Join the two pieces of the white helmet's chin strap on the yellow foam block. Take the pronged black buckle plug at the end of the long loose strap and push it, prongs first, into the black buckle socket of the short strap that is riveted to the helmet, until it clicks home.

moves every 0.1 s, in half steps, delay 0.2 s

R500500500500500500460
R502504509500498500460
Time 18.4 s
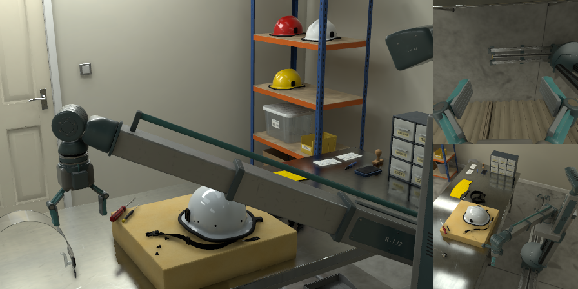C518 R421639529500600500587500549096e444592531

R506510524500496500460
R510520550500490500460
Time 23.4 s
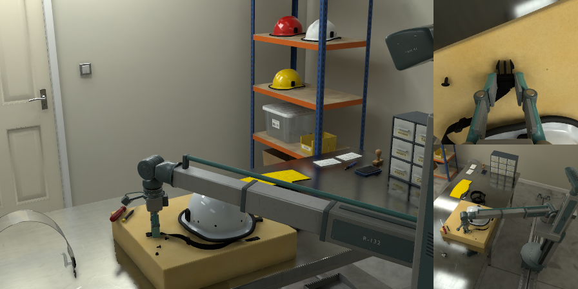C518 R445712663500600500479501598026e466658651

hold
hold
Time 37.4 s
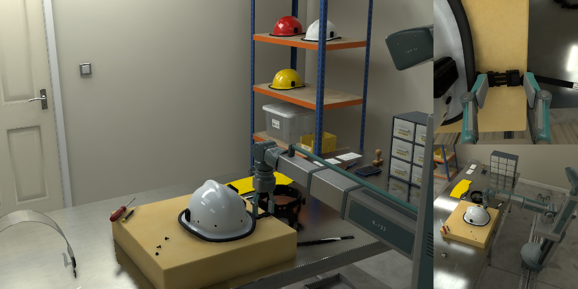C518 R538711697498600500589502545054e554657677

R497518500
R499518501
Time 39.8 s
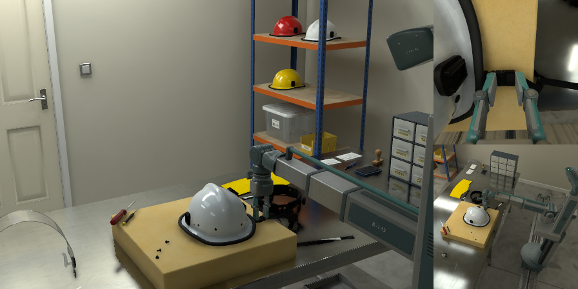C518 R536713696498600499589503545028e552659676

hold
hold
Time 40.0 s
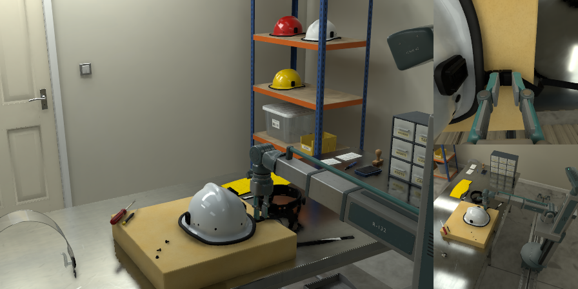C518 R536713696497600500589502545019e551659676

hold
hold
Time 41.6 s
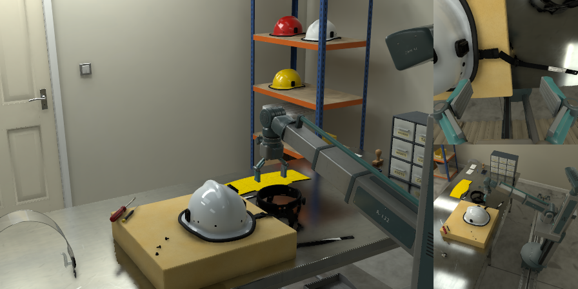C518 R545680700497600500589503545096e560630680

hold
hold
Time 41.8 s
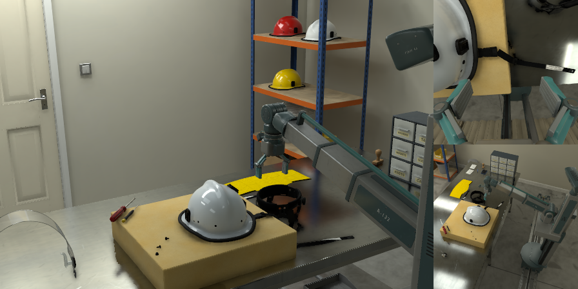C518 R546678701497600500589502545096e560628681

hold
hold
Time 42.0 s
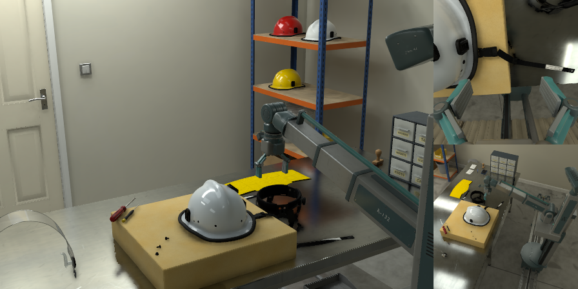C518 R546678701497600500589502545096e560628681

hold
hold
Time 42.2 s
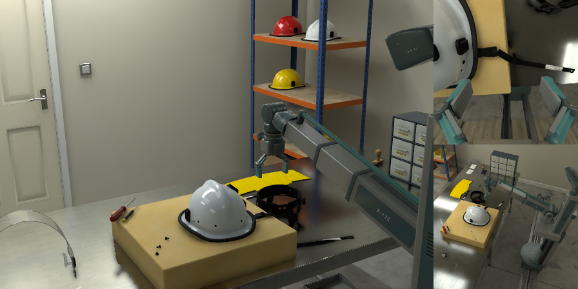C518 R546678701498600500589502545096e560628681

hold
hold
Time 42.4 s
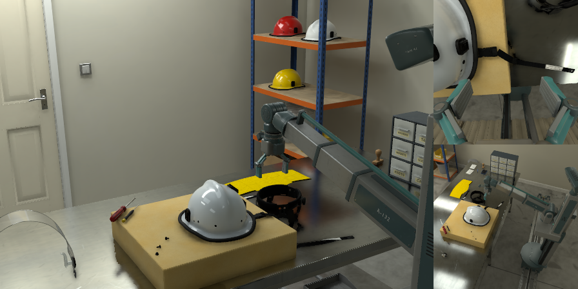C518 R546678701498600500589502545096e560628681

hold
hold
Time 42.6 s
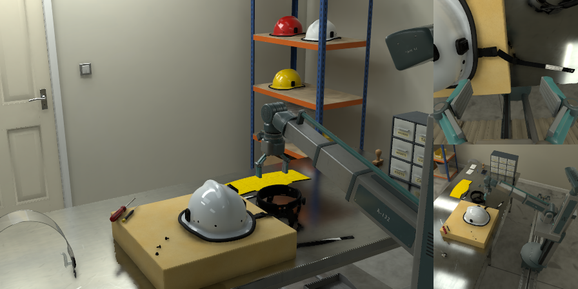C518 R546678701498600500589502545096e560628681

done
